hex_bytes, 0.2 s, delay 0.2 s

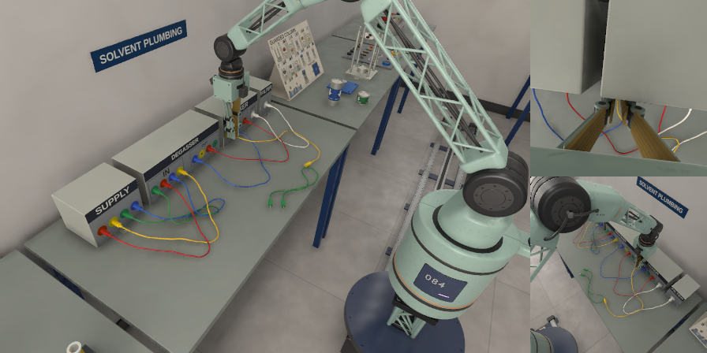R -87 764 1156, 2 100 -1, 52 0 86, 12. Camera 1651, 3 65 76, 100 -5 0

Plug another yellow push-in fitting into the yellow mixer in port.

7E77FF800800800800FF7
